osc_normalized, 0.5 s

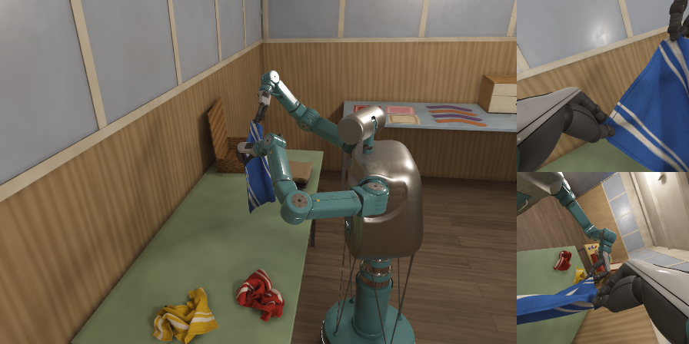R 565 -155 508, 35 28 -89, -18 96 22, 0, tips 10 46 123, 20 38 120, 5 57 128. L 593 42 396, 25 -47 -85, -94 11 -34, 0, tips 17 -37 125, 22 -50 126, 5 -44 124. Base. Camera 270 1487 1040, 16 -89 -43, -99 -17 -3

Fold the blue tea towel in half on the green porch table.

[0.069, -0.039, -0.089, -0.082, -0.125, -0.010, 1.00, 0.000, 0.000, 0.000, 0.000, 0.000, 0.000, 0.000, 0.000, 0.000, 0.041, 0.084, 0.145, 0.217, -0.171, 0.149, 1.00, 0.000, 0.000, 0.000, 0.000, 0.000, 0.000, 0.000, 0.000, 0.000, 0.000, 0.000, 0.000]
